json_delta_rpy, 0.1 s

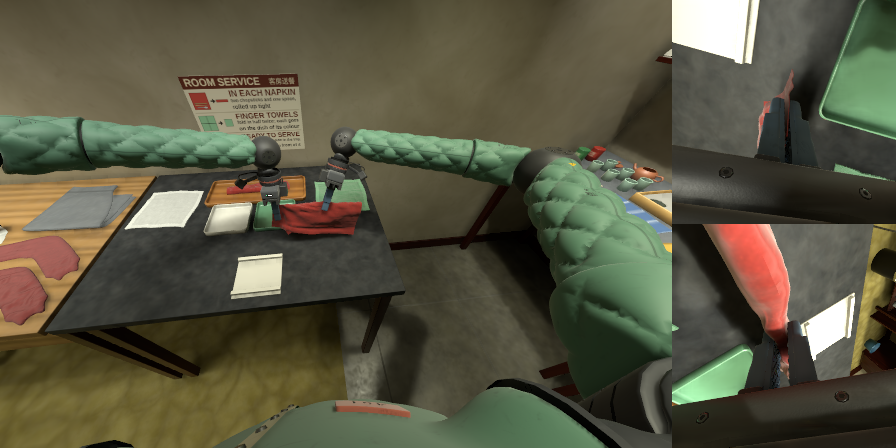R 696 -35 939, -40 35 -85, -90 1 43, 9. L 690 123 918, -18 0 -98, 98 0 -18, 2. Base. Head -7 46. Camera 140 0 1434, 69 -9 -72, -12 -99 1

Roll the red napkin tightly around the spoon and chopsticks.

{"right": {"grip": 0.05}, "left": {"grip": 0.03}, "base": {"forward": 0.6, "left": 2.6, "turn_left": 0.0}}
